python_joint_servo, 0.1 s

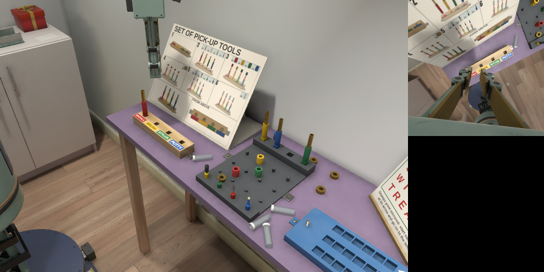R joints 18 25 126 0 29 19, 582 -182 212, 0 0 -100, -61 -79 0, 25. Torso joints 146. Camera 74 -961 637, 54 59 -59, 74 -67 1
arm.servo_j([0.320, 0.433, 2.200, 0.006, 0.509, 0.328])
arm.gripper.move(0.025)
torso.move(0.146)

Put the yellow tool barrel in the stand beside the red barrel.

arm.servo_j([0.383, 0.459, 2.102, -0.010, 0.583, 0.279])
arm.gripper.move(0.026)
